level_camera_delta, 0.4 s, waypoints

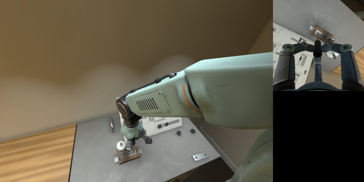R -20 506 243, 0 100 -1, -95 0 -30, 16, tips 0 -18 131, 13 7 132, -13 7 132. Base. Camera 1534, 0 63 78, 100 0 0

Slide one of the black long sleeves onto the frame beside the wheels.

R500540500500500500485t500507495i489493491m511492491 B500500500
